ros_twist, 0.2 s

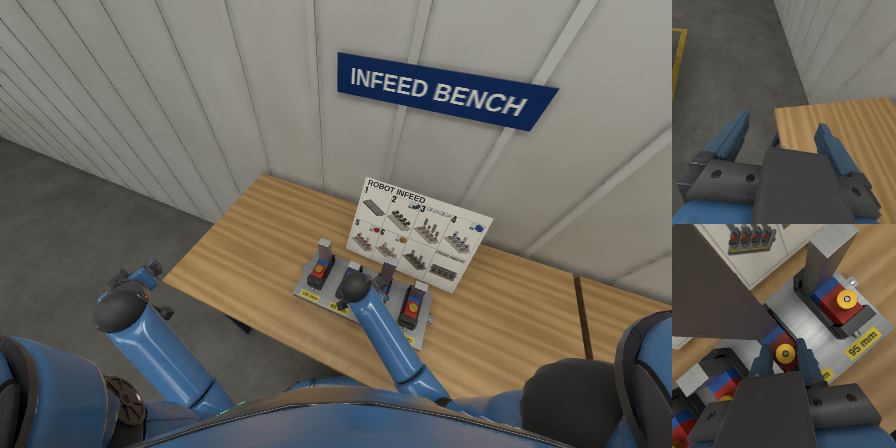R 405 -150 86, 27 -42 -87, -84 -54 0, 35. L 393 508 264, 58 55 -60, 71 -70 5, 94. Base. Camera 105 -1 851, 61 -2 -80, -3 -100 0

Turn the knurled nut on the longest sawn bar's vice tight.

right_twist: {linear: {x: 0.004, y: 0.003, z: -0.001}, angular: {x: 0.00, y: 0.01, z: 1.83}}
right_gripper: {position: 0.034}
left_twist: {linear: {x: 0.000, y: 0.000, z: 0.000}, angular: {x: 0.00, y: 0.00, z: 0.00}}
left_gripper: {position: 0.094}
cmd_vel: {linear: {x: 0.000, y: 0.000}, angular: {z: 0.00}}
